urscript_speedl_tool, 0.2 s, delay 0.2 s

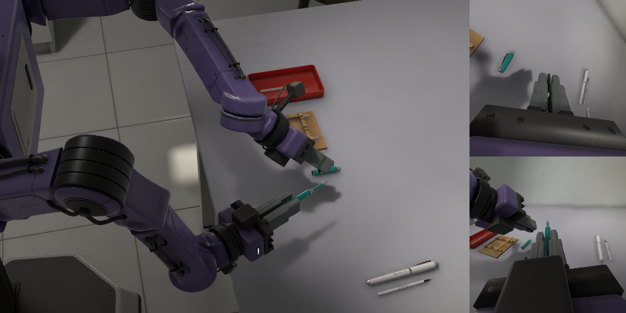R 89 1088 850, 80 1 60, 60 -8 -80, 10. L 160 1118 971, 72 69 1, 41 -42 -81, 9. Camera 1983, 0 75 66, 100 1 0

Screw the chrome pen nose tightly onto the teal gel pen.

speedl(in_tool([0.000, 0.000, 0.000, 0.00, 0.00, 0.00]), a=5) # right
rq_move(255) # right
speedl(in_tool([-0.027, 0.077, -0.030, -0.12, 0.08, -0.33]), a=5) # left
rq_move(254) # left
